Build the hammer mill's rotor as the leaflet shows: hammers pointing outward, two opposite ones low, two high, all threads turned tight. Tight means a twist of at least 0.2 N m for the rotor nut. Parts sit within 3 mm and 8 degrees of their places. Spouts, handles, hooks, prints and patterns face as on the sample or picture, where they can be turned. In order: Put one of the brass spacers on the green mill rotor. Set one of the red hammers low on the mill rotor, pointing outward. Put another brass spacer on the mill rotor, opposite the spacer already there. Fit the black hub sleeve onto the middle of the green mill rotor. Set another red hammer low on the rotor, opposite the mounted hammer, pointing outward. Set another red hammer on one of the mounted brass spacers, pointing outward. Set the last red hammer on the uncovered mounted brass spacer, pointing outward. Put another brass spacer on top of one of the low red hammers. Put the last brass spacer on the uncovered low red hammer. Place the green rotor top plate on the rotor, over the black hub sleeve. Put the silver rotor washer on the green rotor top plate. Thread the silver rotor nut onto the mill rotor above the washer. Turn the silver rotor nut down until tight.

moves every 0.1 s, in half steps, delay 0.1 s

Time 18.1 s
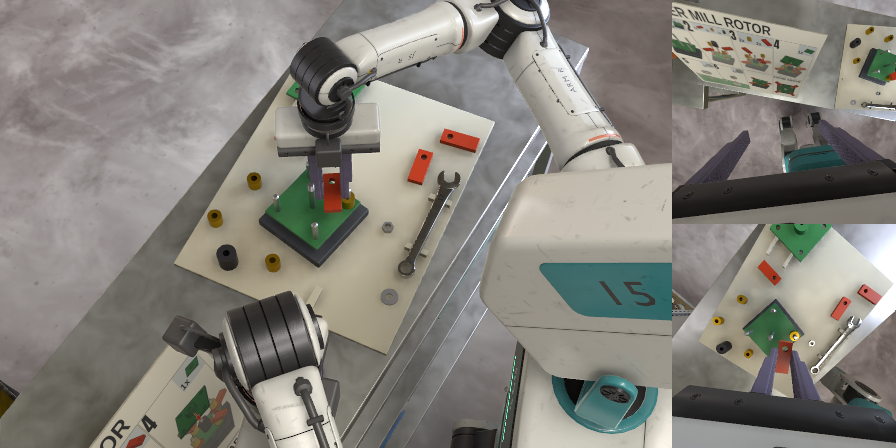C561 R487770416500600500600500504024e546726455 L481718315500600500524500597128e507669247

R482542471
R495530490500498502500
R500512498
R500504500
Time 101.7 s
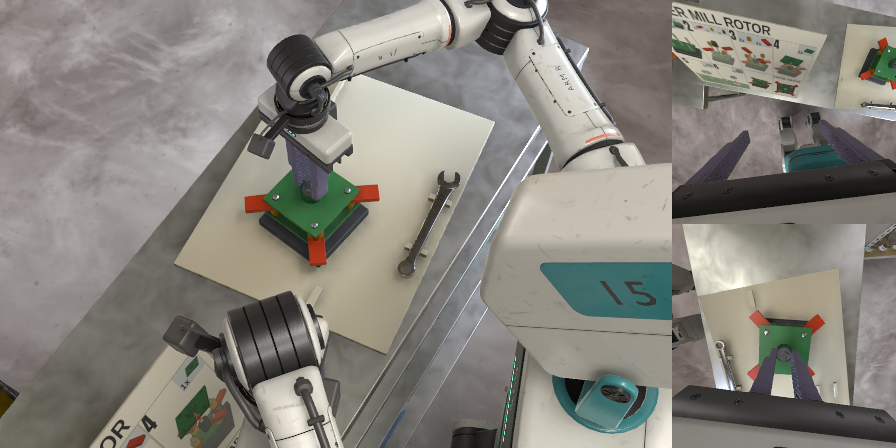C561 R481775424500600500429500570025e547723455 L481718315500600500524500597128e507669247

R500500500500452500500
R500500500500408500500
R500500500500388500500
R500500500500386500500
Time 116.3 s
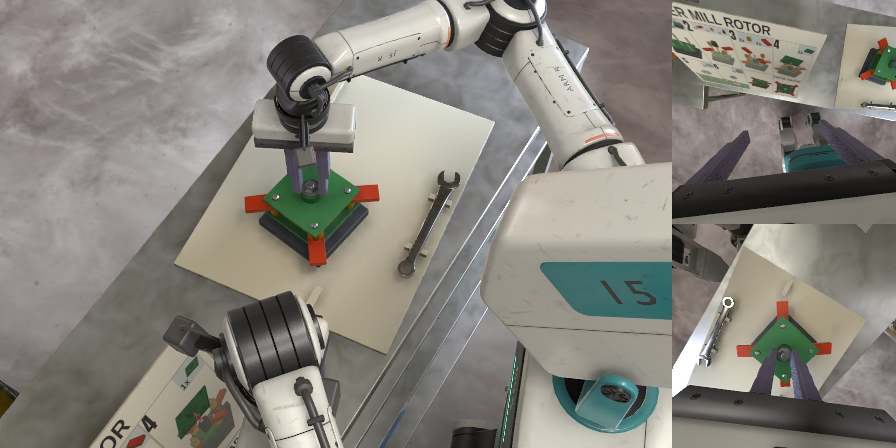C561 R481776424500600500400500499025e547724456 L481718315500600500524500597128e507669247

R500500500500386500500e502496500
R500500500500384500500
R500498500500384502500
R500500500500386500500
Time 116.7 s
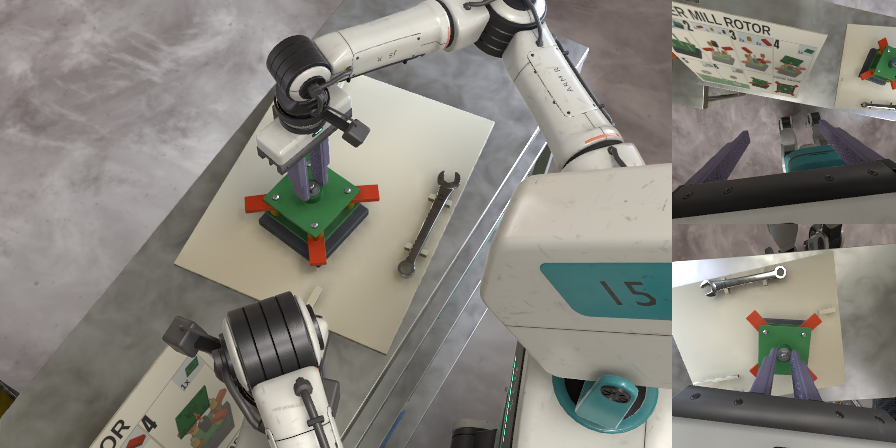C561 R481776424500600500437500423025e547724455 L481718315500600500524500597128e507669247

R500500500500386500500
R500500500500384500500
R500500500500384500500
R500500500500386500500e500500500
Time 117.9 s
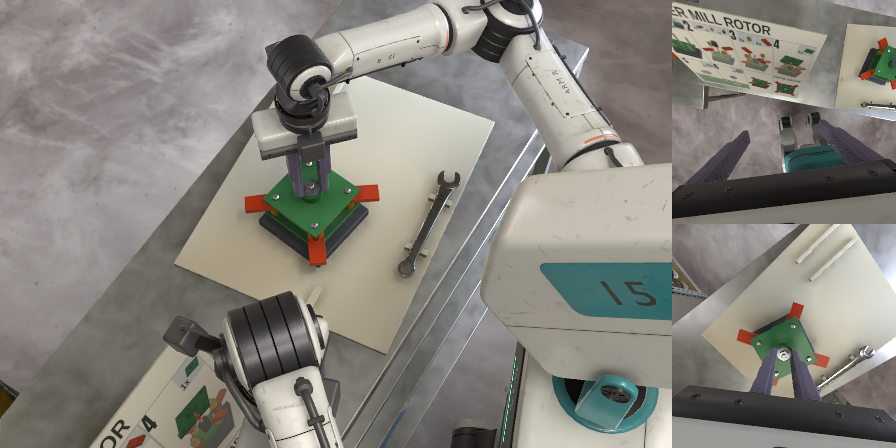C561 R481776424500600500594500535025e546727456 L481718315500600500524500597128e507669247

R500500500500386500500e500500500
R500502500500386500500
R500500500500410500500
R500500500500456500500
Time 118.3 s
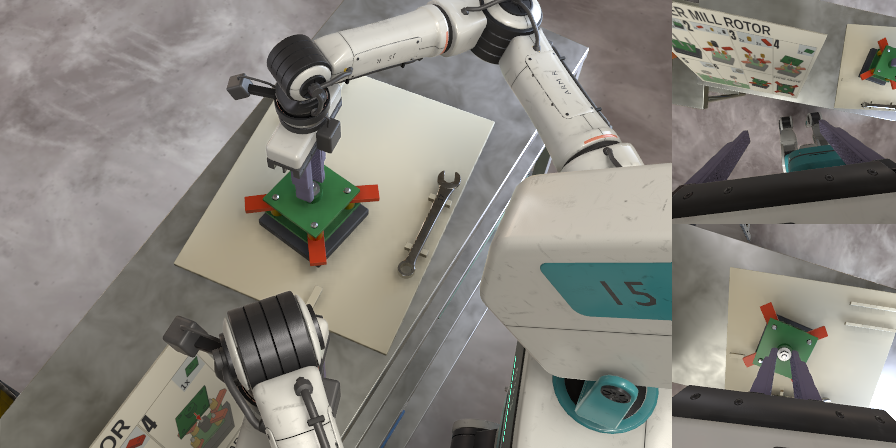C561 R481776424500600500536500593025e546727456 L481718315500600500524500597128e507669247

hold
hold
R500500500500502500484
hold
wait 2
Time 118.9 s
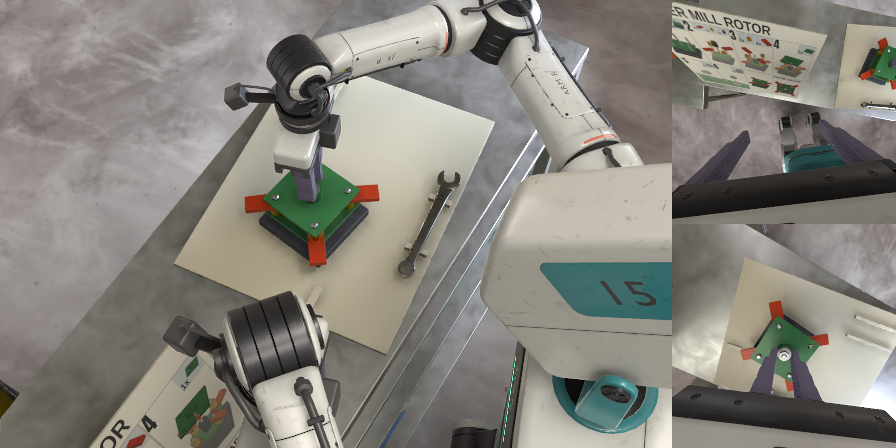C561 R481776424500600500526500597025e546728455 L481718315500600500524500597128e507669247

hold
hold
R500500500500508500500
R500500500500548500500
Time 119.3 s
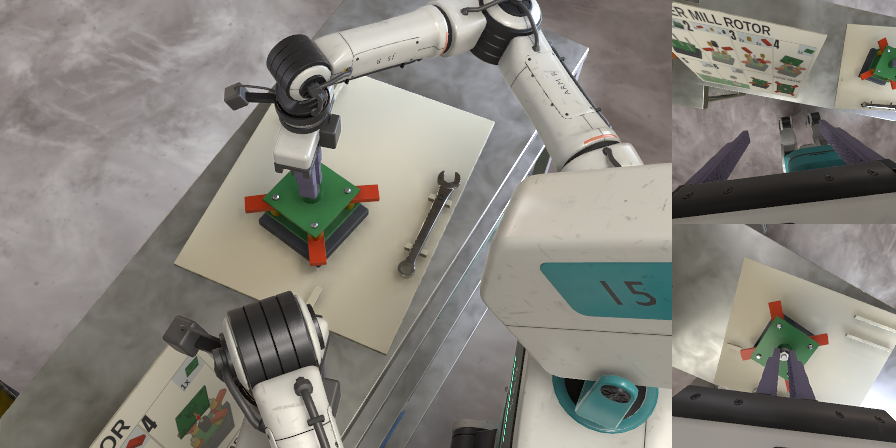C561 R481776424500600500526500596015e546728455 L481718315500600500524500597128e507669247

R500500500500590500504e502492500
R500500500500610500500
R500500500500616500500
R500500500500616500500
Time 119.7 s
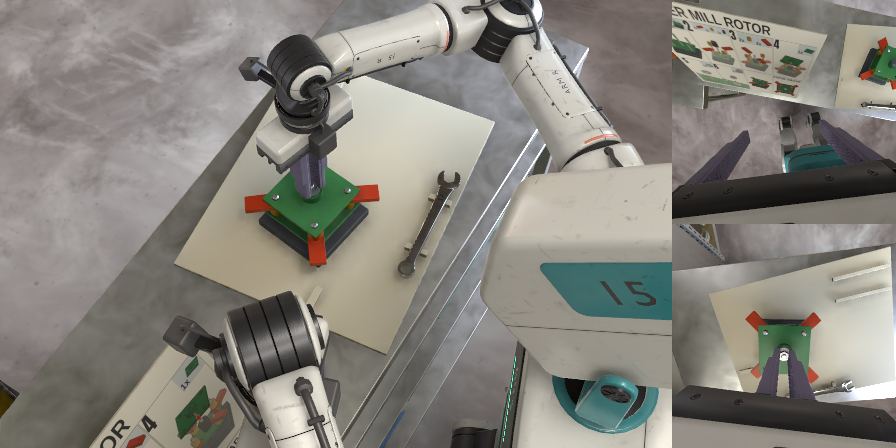C561 R481776424500600500581500559015e547727456 L481718315500600500524500597128e507669247

R500500500500614500500
R500500500500614500500
R500500500500616500500e502492500
R500500500500616500500
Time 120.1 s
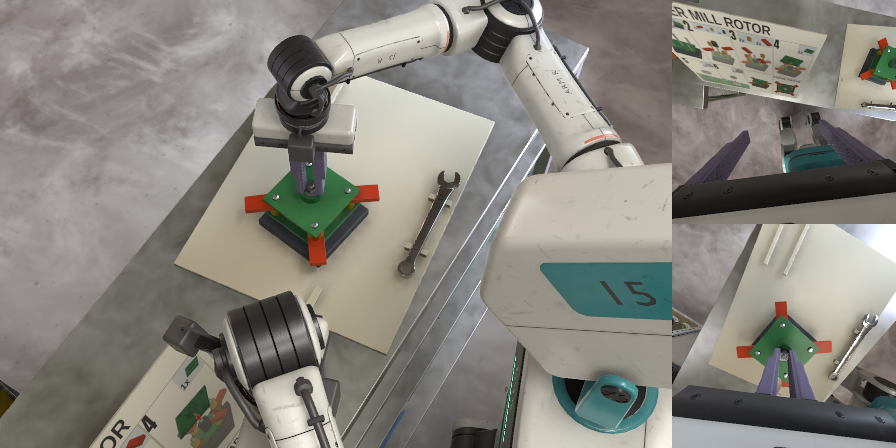C561 R481776424500600500597500476015e547727456 L481718315500600500524500597128e507669247

R500500500500614500500
R500500500500614500500
R500500500498616500500
R500500500498616500500e502494500
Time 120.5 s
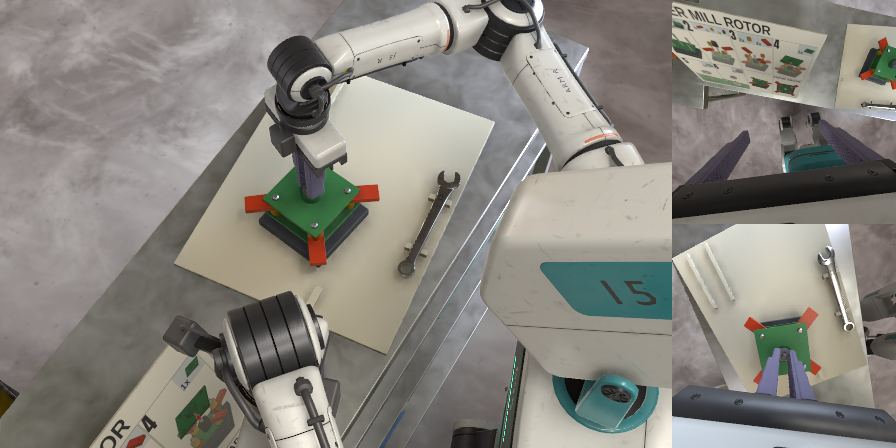C561 R481776424500600500544500410015e547726456 L481718315500600500524500597128e507669247

R500500500500616500500
R500500500500616500500
R500500500500614500500
R500500500500614500500e502494500
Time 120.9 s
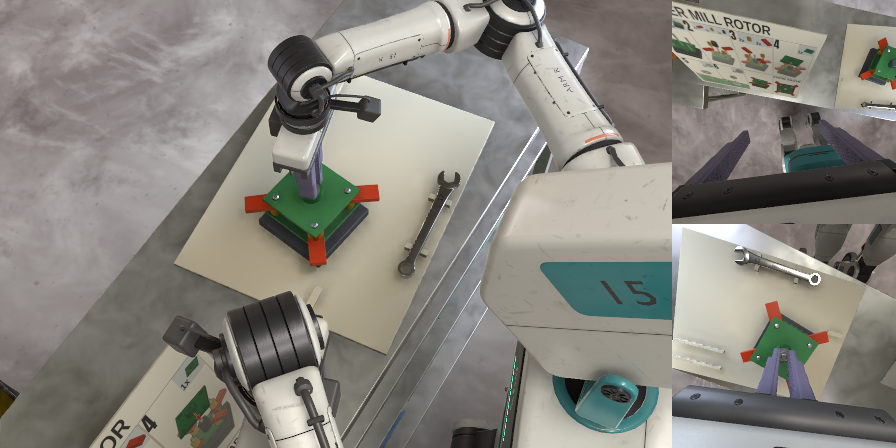C561 R481776424500600500459500409015e547725456 L481718315500600500524500597128e507669247

R500500500500616500500
R500500500500616500500
R500500500498614500500
R500500500498614500500e502494500
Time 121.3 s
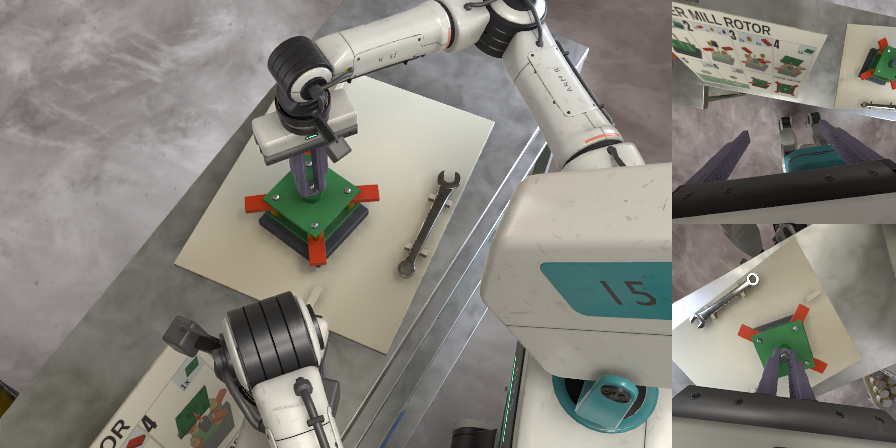C561 R481776424500600500404500472015e547724456 L481718315500600500524500597128e507669247

R500500500500616500500
R500500500500616500500
R500500500500606500500
R500500500500566500500
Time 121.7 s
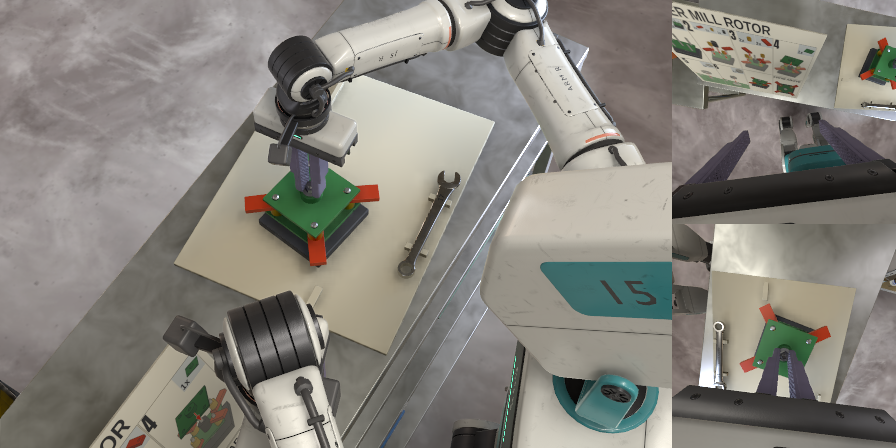C561 R481776424500600500417500555015e548724456 L481718315500600500524500597128e507669247

R500500500500524500500
hold
hold
R500500500500500500510
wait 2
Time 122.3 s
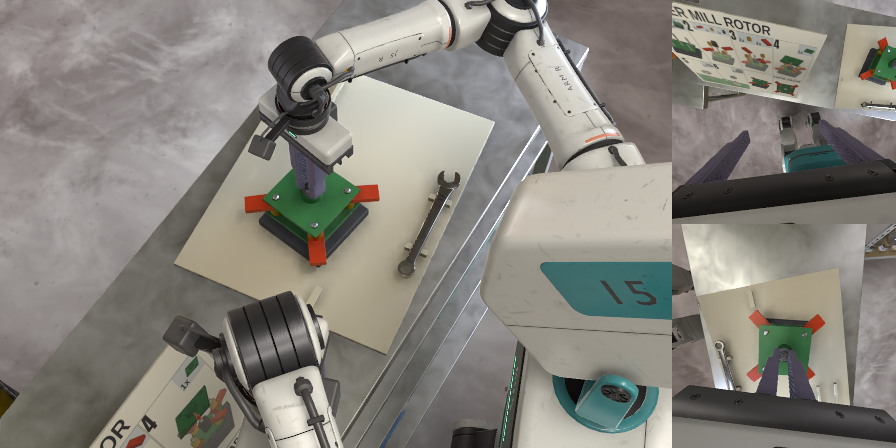C561 R481776424500600500429500571015e547724456 L481718315500600500524500597128e507669247

hold
R500500500500492500500
R500500500500452500500
R500500500500408500500e502496500
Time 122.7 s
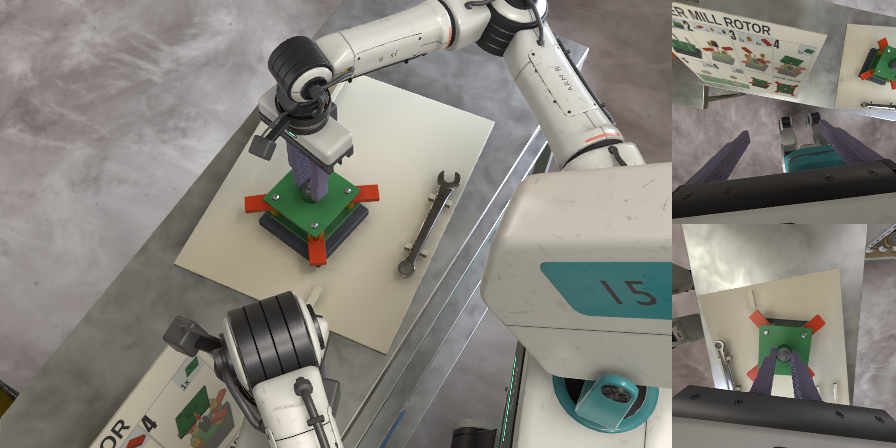C561 R481776424500600500427500569025e547724456 L481718315500600500524500597128e507669247

R500500500500388500500
R500500500500386500500
R500500500500386500500
R500500500500384500500
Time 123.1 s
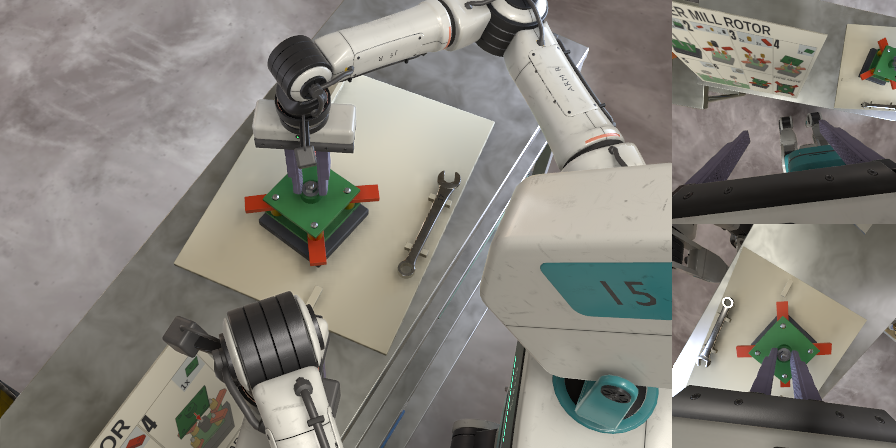C561 R481776424500600500400500499025e547724456 L481718315500600500524500597128e507669247

R498500500500384500500
R500500500502384502500e500500500
R500500500500384502500
R500500500500386500500
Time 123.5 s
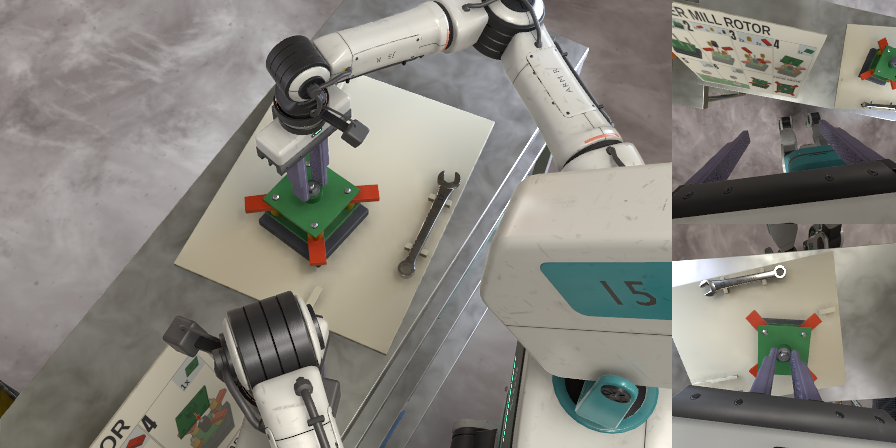C561 R481776424500600500437500423025e547725456 L481718315500600500524500597128e507669247

R500500500500386500500
R500500500500384500500
R502500500500384500500e502496500
R500500500500386500500
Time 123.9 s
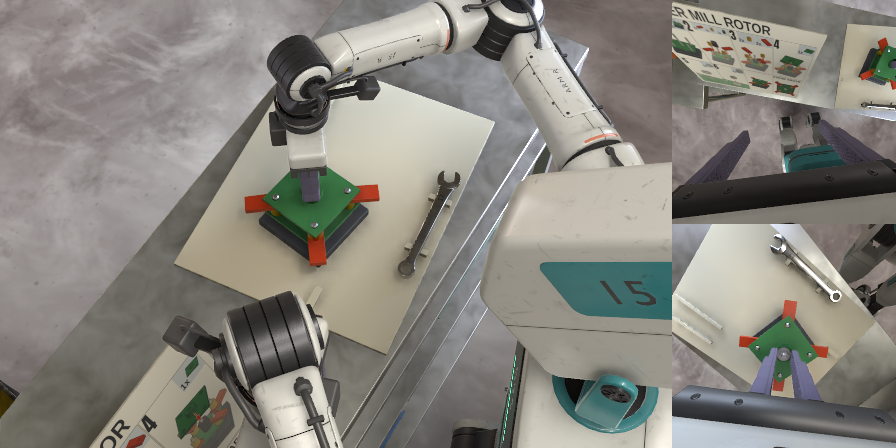C561 R481776424500600500519500402025e547726456 L481718315500600500524500597128e507669247

R500500500500386500500
R500500500500384500500
R500500500500384502500
R500500500500386502500
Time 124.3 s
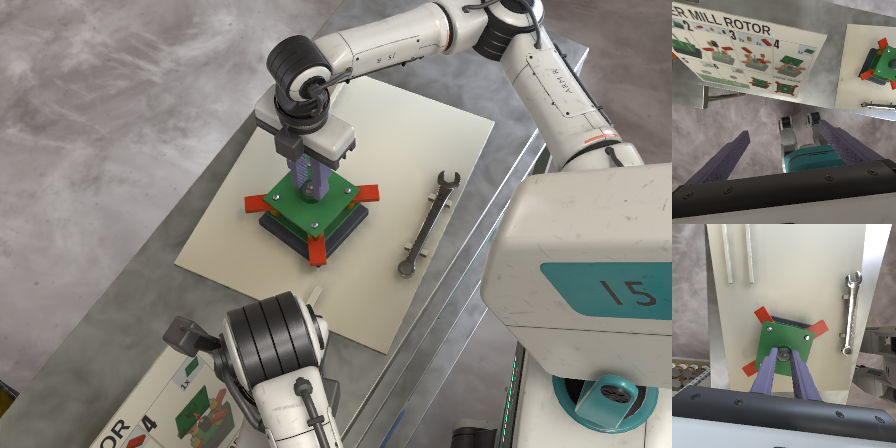C561 R481776424500600500587500451025e547726456 L481718315500600500524500597128e507669247

R500500500502386500500
R500500500502384500500e500500500
R500500500500384500500
R500500500500386500500
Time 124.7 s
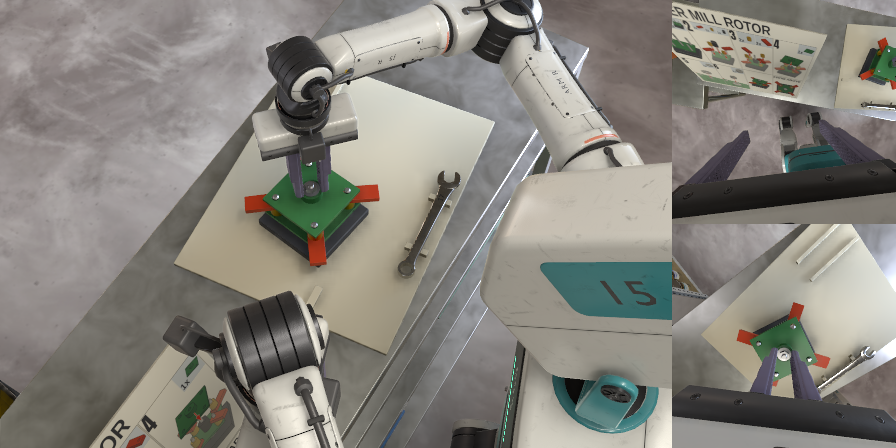C561 R481776424500600500593500536025e547727456 L481718315500600500524500597128e507669247

R500500500500386500500
R500500500502392500500e500500500
R500500500502432500500
hold
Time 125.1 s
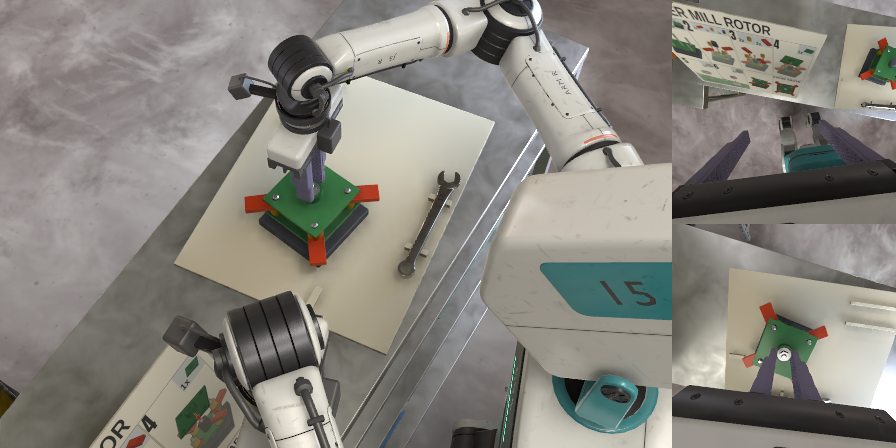C561 R481776424499600500535500594025e547728456 L481718315500600500524500597128e507669247

hold
hold
R500500500500500500484
hold
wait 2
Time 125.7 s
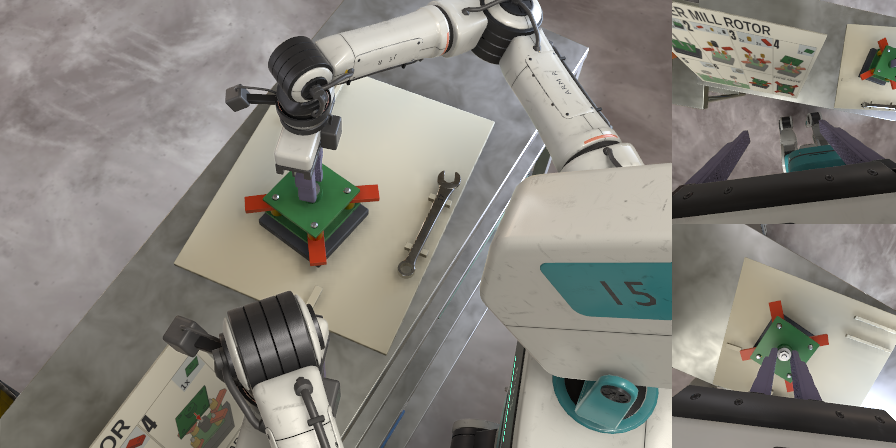C561 R481776424500600500525500597025e546728456 L481718315500600500524500597128e507669247

hold
hold
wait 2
R500500500498548500504
R500500500498598500500
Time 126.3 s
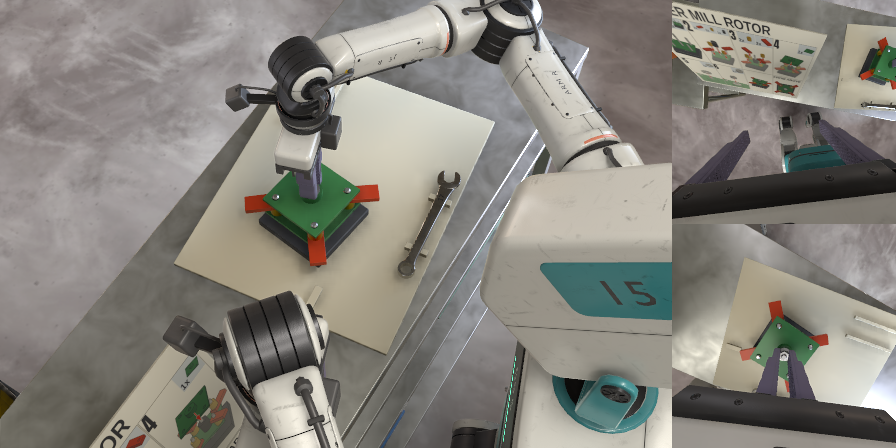C561 R481776424500600500525500597015e546728456 L481718315500600500524500597128e507669247

R500500500498614500500
R500500500500614500500e502492500
R500500500500616500500
R500500500498616500500
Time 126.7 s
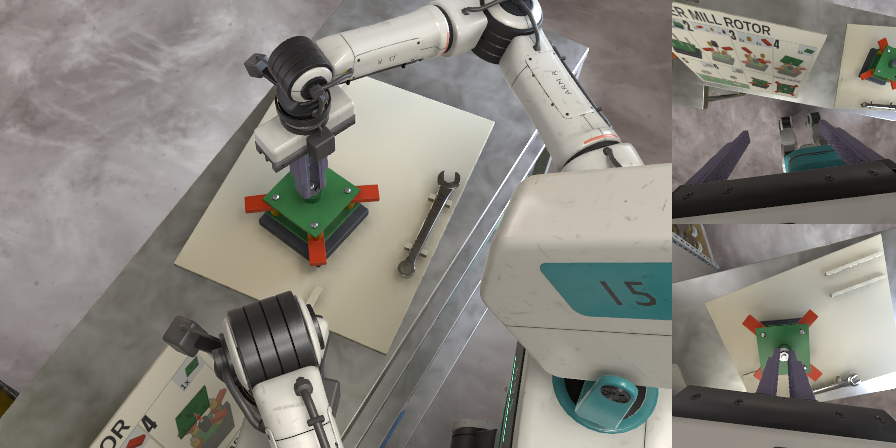C561 R481776424500600500587500550015e547727456 L481718315500600500524500597128e507669247

R500500500498614500500
R500500500500614500500
R500500500500616500500e502492500
R500500500500616500500
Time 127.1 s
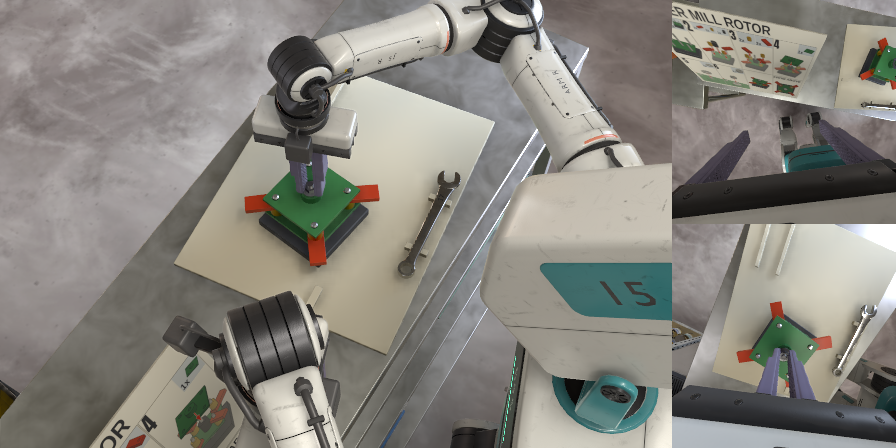C561 R481776424500600500594500466015e547727456 L481718315500600500524500597128e507669247

R500500500500614500500
R500500500500614500500
R500500500498616500500
R500500500498616500500e502494500
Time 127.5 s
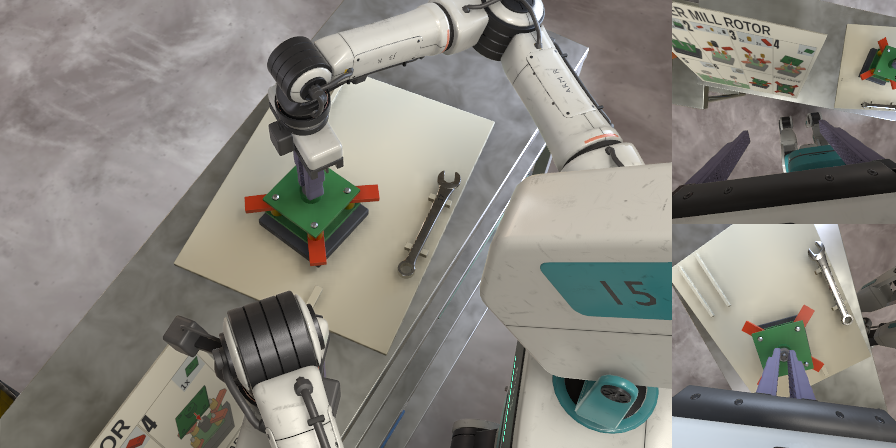C561 R481776424500600500534500406015e547726456 L481718315500600500524500597128e507669247

R500500500500616500500
R500500500500614500500
R500500500500614500500
R500500500500616500500
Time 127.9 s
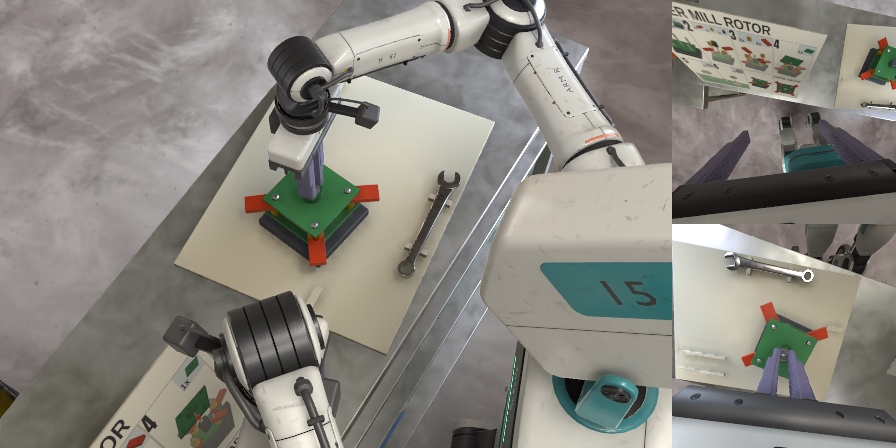C561 R481776424500600500450500413015e547725456 L481718315500600500524500597128e507669247

R500500500500616500500e502492500
R500500500500614500500
R500500500500614500500
R500500500498616500500
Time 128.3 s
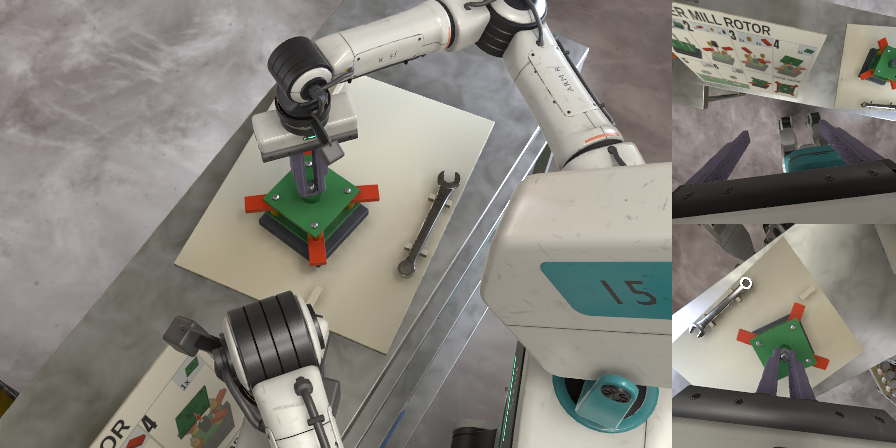C561 R481776424500600500402500483015e547724456 L481718315500600500524500597128e507669247

R500500500498616500500
R500500500500608500500e504490500
R500500500500566500500
R500500500500524500500
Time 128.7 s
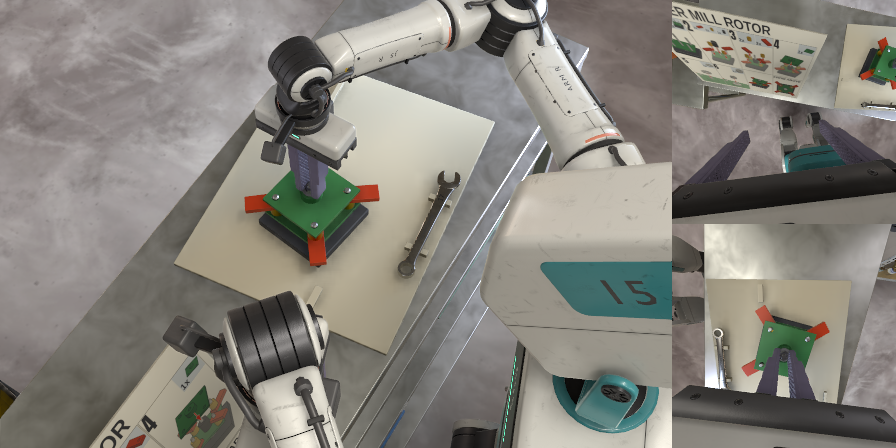C561 R481776424500600500422500563015e548723456 L481718315500600500524500597128e507669247

hold
hold
R500500500500500500510
hold
hold
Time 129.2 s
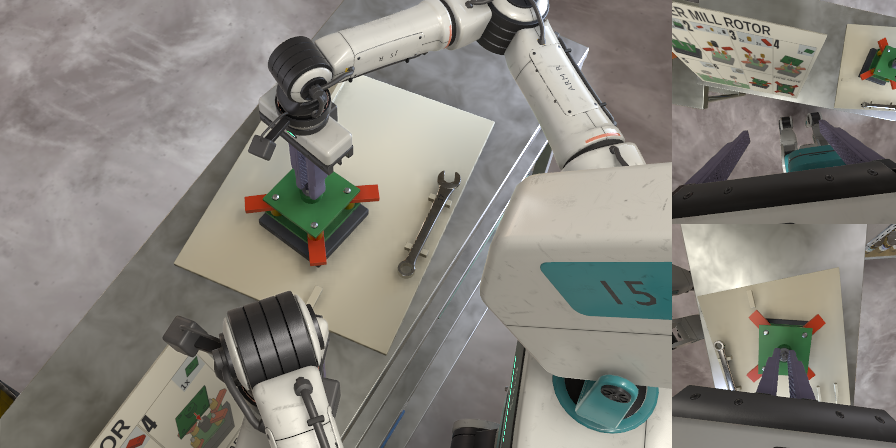C561 R481776424500600500429500571015e548723456 L481718315500600500524500597128e507669247

hold
R500500500500492500500
R500500500500452500500
R500500500500412500500
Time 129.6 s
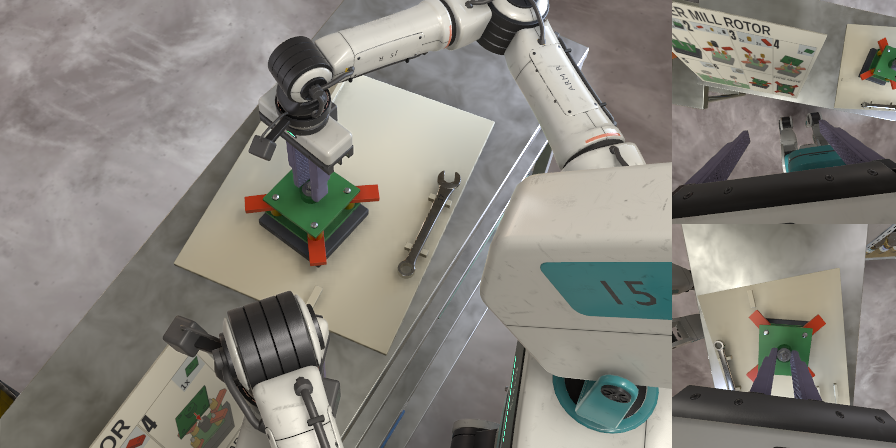C561 R481776424500600500427500569025e548723456 L481718315500600500524500597128e507669247

R500500500500394500500
R500500500500390500500
R500500500502390500500
R498500500502390500500
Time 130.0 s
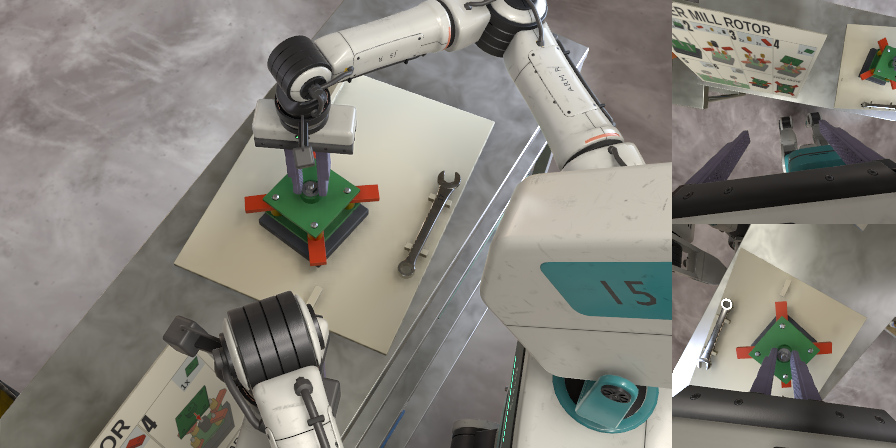C561 R481776424500600500400500502025e547724456 L481718315500600500524500597128e507669247

R500500500500390500500e502496500
R500500500500390500500
R500500500500390500500
R500500500500396500500
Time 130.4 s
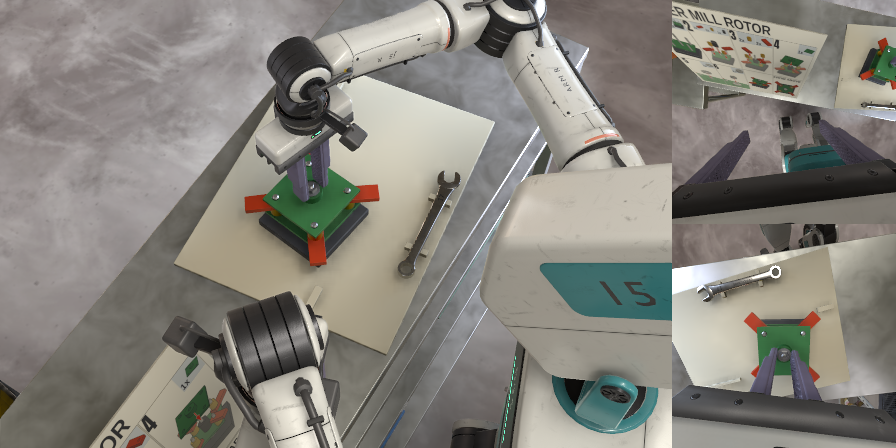C561 R481776424500600500431500427025e547724456 L481718315500600500524500597128e507669247

R500500500500436500500
R500500500500478500500
R500500500
hold
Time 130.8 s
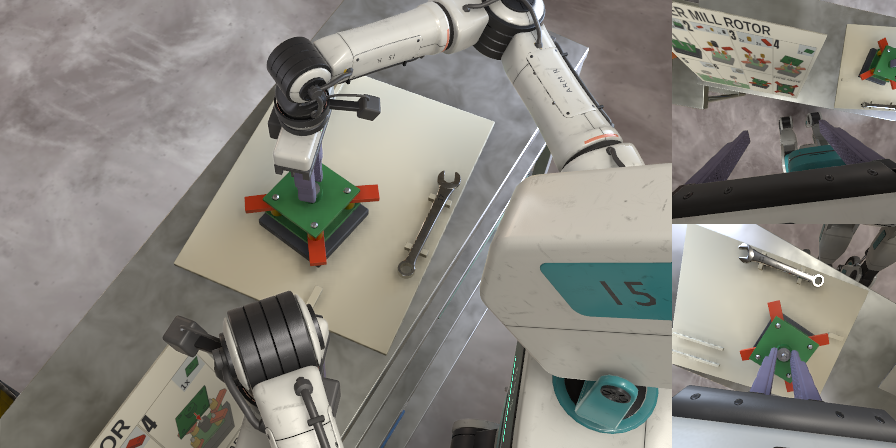C561 R481776424500600500475500403025e547725456 L481718315500600500524500597128e507669247

R500500500500500500484
hold
hold
hold
hold
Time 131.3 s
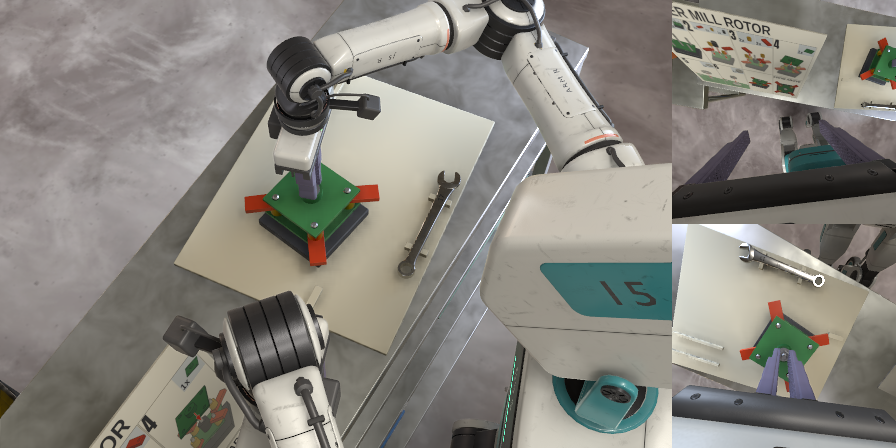C561 R481776424500600500475500403015e547725456 L481718315500600500524500597128e507669247

hold
R500502500500530500504
R500502500500558500500
R500502500500568500500
R500502500500566500500
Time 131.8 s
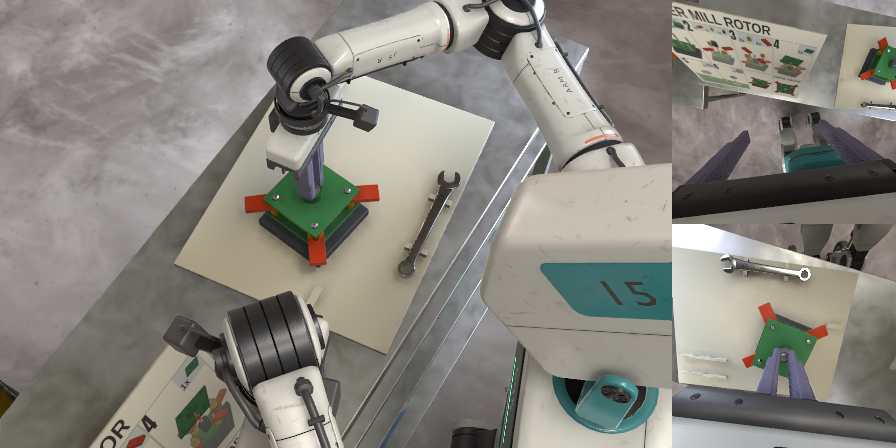C561 R481776424500600500450500414015e547725456 L481718315500600500524500597128e507669247

R500502500500542500500
R500502500500516500500
hold
hold
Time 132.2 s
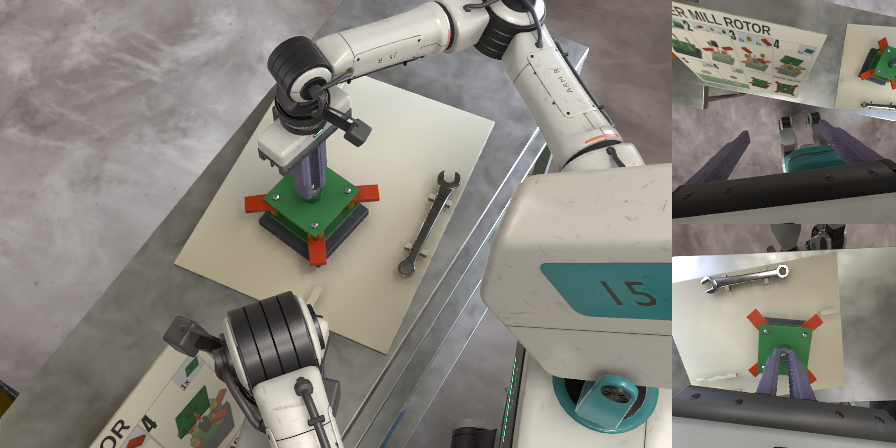C561 R481776424500600500431500428015e547725456 L481718315500600500524500597128e507669247

hold
hold
R500502498500504500531
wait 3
R500502500
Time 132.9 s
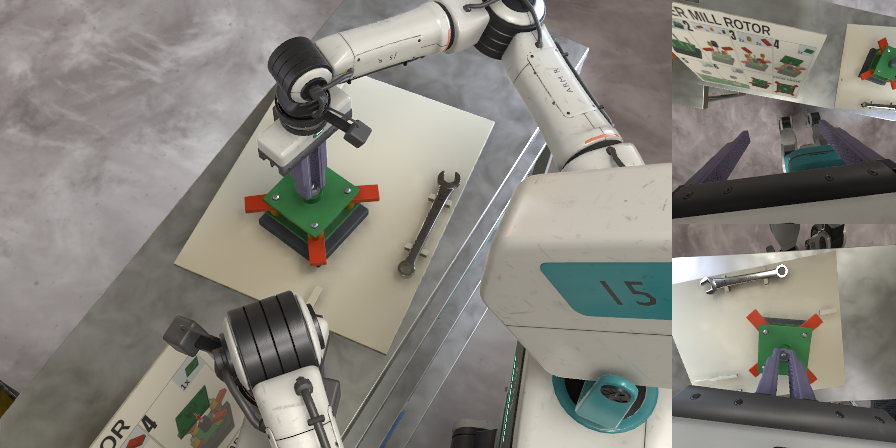C561 R481776424500600500430500429019e547725456 L481718315500600500524500597128e507669247

hold
R500488500
R502468500
R506444498
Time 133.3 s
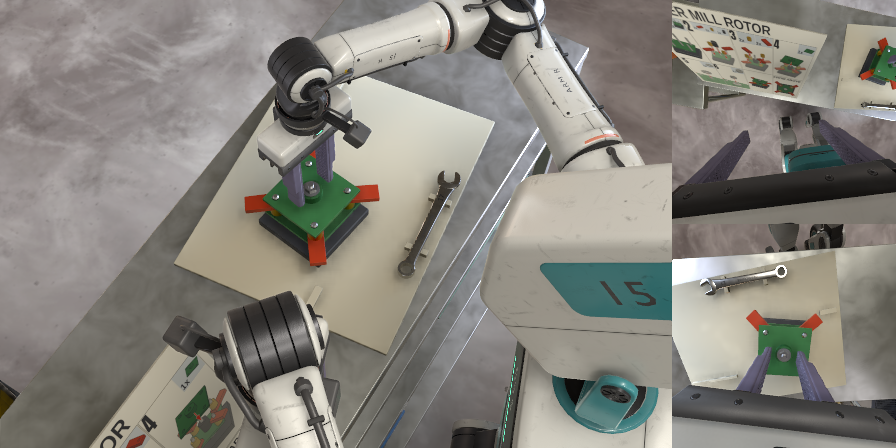C561 R481776424500600500429500429046e547725456 L481718315500600500524500597128e507669247

R514426495e502466496
R528418494e514450497
R541420491e528440498
R545434489e534446498
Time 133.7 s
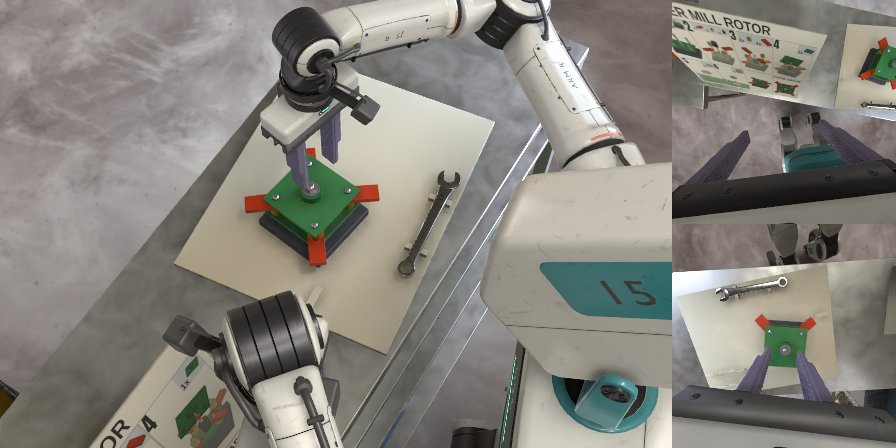C561 R484761423499600500429500429046e548718455 L481718315500600500524500597128e507669247

R541450491e530460498
R528470494e520478499
R514488497
hold
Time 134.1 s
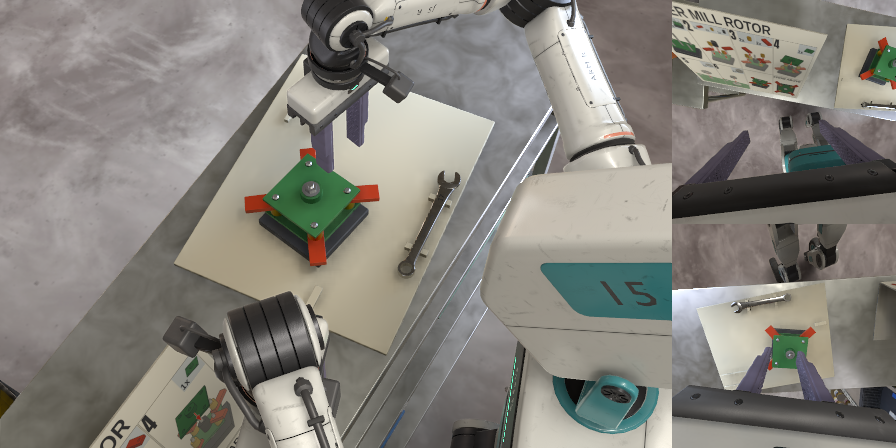C561 R493749421499600500429500429046e555709455 L481718315500600500524500597128e507669247

hold
hold
hold
hold
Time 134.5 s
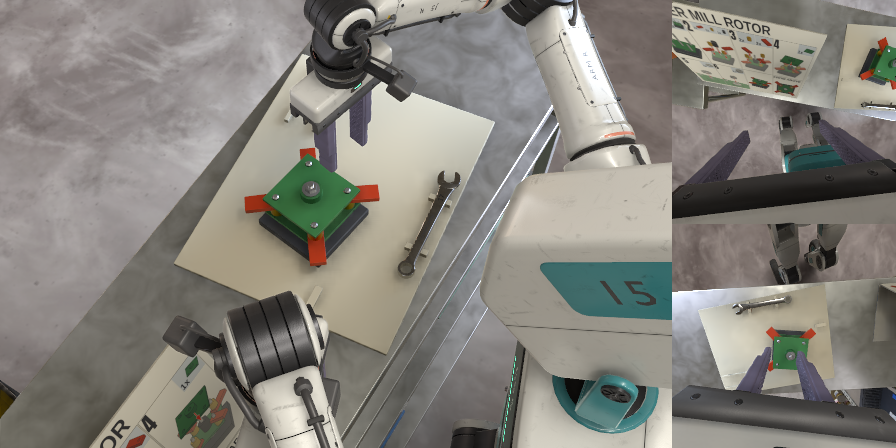C561 R493749421500600500429500429046e555709455 L481718315500600500524500597128e507669247

hold
hold
hold
hold
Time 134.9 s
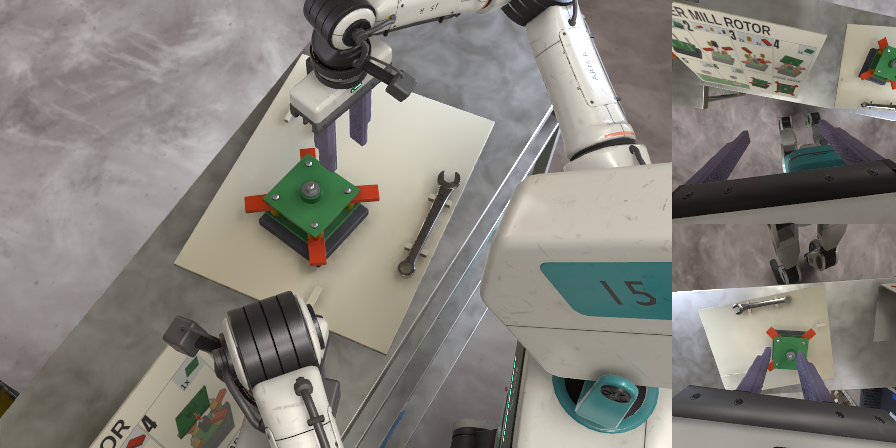C561 R493749421500600500429500429046e555709455 L481718315500600500524500597128e507669247

hold
hold
hold
hold
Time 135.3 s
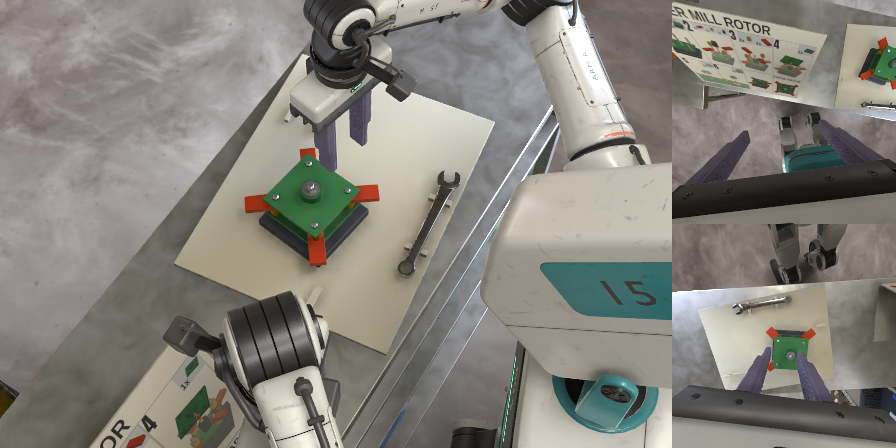C561 R493749421500600500429500429046e555709455 L481718315500600500524500597128e507669247

done
